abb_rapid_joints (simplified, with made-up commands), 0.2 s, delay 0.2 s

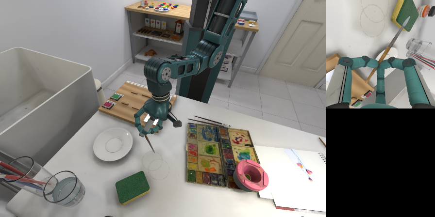R joints 52 13 90 11 -105 22, 365 -356 76, 30 -50 -81, 17 -81 57, 2, tips 0 -15 135, 6 3 136, -6 3 136. Torso joints 718. Base. Camera 684 -330 539, -69 10 -72, 10 99 5
MoveAbsJ [52.5,13.0,90.1,10.5,-104.7,21.6], v10, fine, tool0;
g_MoveTo 2.2;
Set_thumb [0.0,-14.8,135.4];
Set_index [5.7,3.3,136.3];
Set_middle [-5.9,3.4,136.5];
Set_torso [718.2];
Set_base [0.0,0.0,0.0];

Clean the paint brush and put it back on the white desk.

MoveAbsJ [55.4,12.8,85.1,30.0,-113.0,49.1], v400, fine, tool0;
g_MoveTo 0.0;
Set_thumb [0.0,-1.7,126.9];
Set_index [-9.8,-5.4,121.2];
Set_middle [9.0,-5.5,121.5];
Set_base [-0.2,0.0,0.0];
